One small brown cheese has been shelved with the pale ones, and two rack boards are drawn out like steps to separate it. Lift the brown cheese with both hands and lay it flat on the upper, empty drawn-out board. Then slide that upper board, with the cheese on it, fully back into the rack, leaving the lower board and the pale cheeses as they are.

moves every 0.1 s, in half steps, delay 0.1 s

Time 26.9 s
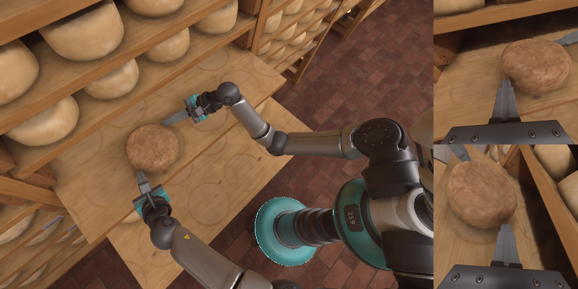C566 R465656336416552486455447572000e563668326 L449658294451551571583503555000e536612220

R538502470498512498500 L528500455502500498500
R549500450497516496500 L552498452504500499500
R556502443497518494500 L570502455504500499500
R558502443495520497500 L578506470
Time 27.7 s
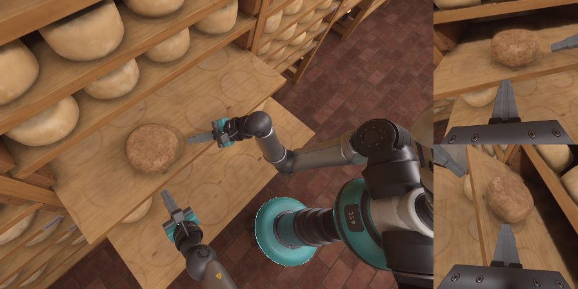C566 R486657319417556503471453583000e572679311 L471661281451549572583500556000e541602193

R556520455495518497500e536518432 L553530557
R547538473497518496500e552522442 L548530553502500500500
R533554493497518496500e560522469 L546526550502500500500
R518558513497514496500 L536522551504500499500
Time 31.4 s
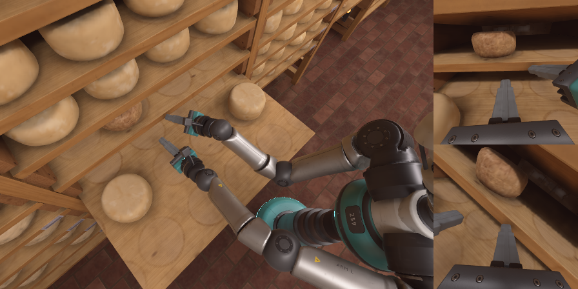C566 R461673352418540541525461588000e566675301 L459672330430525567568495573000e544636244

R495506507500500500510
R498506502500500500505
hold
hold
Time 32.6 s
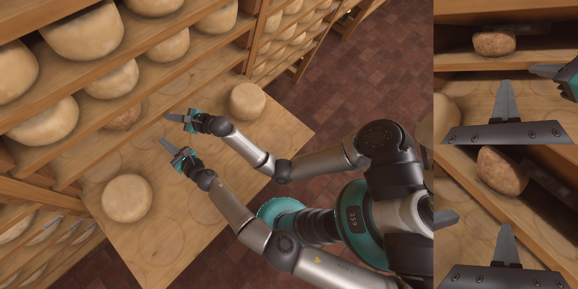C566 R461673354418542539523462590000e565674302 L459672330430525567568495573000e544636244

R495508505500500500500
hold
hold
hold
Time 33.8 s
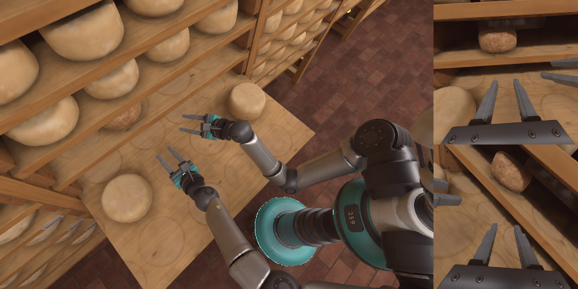C566 R478669344419547536516458589042e574679295 L463668314438534571574496567039e536622223

R543482492499494494533 L496482458495506497537
R531486493499496496500 L494486471
R516494498 L496494486498502498500
hold
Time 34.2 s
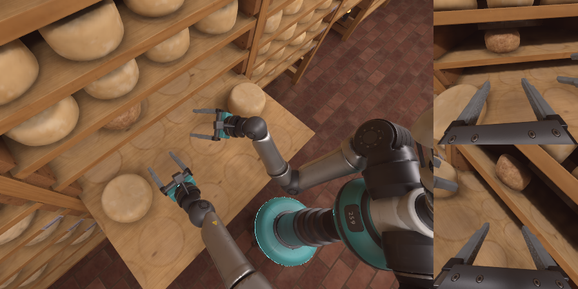C566 R487665342420550533511458590078e576680294 L462664306441537572576496565075e536616215

L500500500
hold
hold
hold
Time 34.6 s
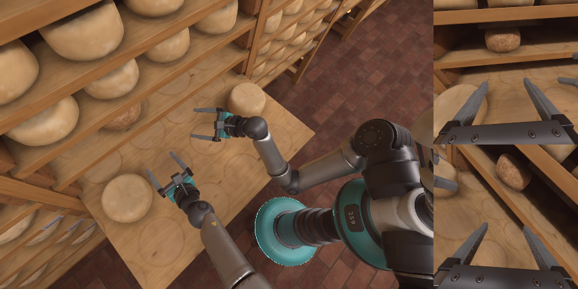C566 R487665342420550533511458590080e576680294 L462664306441538572576496565080e536615215

hold
hold
hold
hold
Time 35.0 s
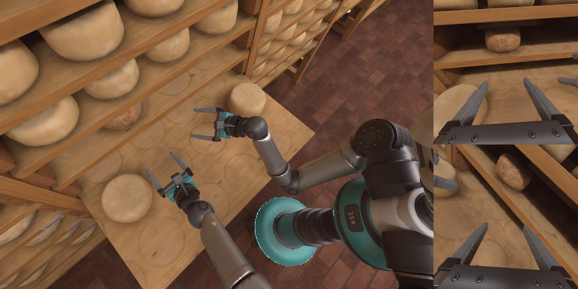C566 R487665343420550533511458590080e576680294 L462664306441538572576496565080e536615215

done
